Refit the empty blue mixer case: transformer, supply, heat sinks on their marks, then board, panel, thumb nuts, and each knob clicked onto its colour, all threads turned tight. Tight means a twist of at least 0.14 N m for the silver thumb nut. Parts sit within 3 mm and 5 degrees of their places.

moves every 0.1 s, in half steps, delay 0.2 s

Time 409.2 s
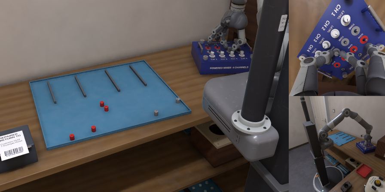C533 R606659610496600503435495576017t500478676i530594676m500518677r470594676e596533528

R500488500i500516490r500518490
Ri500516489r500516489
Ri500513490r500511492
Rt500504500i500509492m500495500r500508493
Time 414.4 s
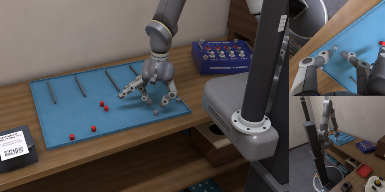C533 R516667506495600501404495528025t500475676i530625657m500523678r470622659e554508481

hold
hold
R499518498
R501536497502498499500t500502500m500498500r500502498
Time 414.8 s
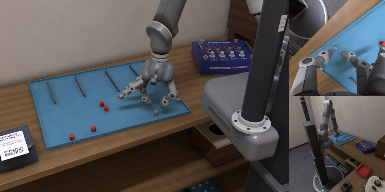C533 R516667506495600501404495528025t500475676i530625657m500523678r470622659e554509482

R502540496i500499501m500495499
R502532496i500499500m500498500
R501518497500500500500t500503499i500499501m500495498
R500506500t500501500i500501499m500501500r500505496
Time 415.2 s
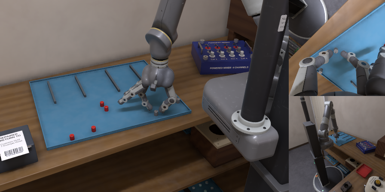C533 R516674505496600501404496527022t500476676i530625657m500521678r470621660e549512484

hold
Rt500502501m500498501r500503497
Rt500504501
Rm500496500
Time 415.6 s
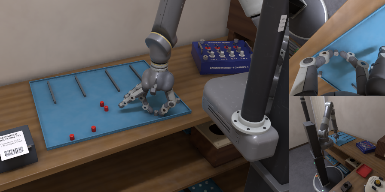C533 R516676505496600501404496527019t500477675i530624657m500520677r470624657e547514486

Rt500505500m500495500
Rt500501500m500499500
Rt500505498i500498502m500493497r500497502
Rt500509496i500493506m500487494r500493506
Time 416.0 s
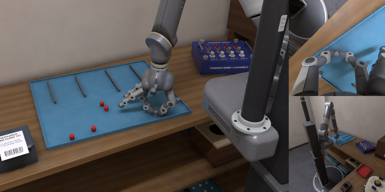C533 R516676505496600501404496527013t500481676i530625657m500517678r470625657e547514486

Rt500512495i500493506m500483493r500493506
Ri500492506r500492506
Ri500492506m500483493r500492506
Ri500492506r500492506
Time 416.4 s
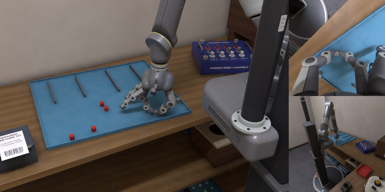C533 R516676505496600501404496527010t500482676i530619662m500516677r470618662e547514486

Ri500492505r500492505
Ri500492505r500492505
R500496500i500492505r500492505
R501474502i500492505r500492505
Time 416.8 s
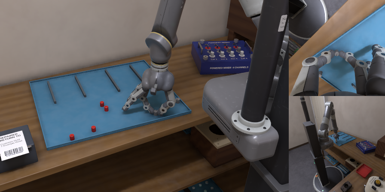C533 R516676505496600501404496527010t500482676i530608669m500516677r470608669e547514486

R505448504i500493504r500492504
R515422514500504500500
R524406532500506500500e574450456
R544412557499510498500i500498501r500497501
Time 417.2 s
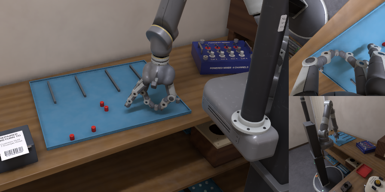C533 R517668506496600502404495528010t500482676i530600675m500516677r470599675e552510483

R559430579499514498500
R571458597499518498500
R575482603499518498500
R578496604499520498500
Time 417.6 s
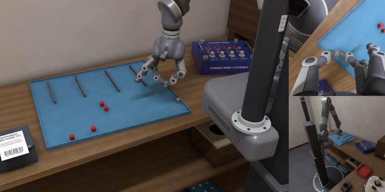C533 R528650520496600502407495536010t500482676i530598675m500516677r470595676e568501476

R578500604500520500500
R578500604500518500500
R578500604502518499500
R577500605502520499500
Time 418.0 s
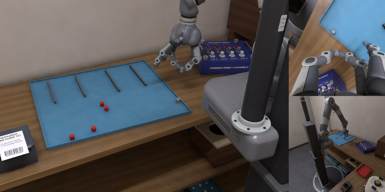C533 R545649543496600501413496550010t500482676i530598676m500516677r470595676e573502485

R578500604502520499500
R577500602502518499500
R577500602502518499500
R577500602502520499500
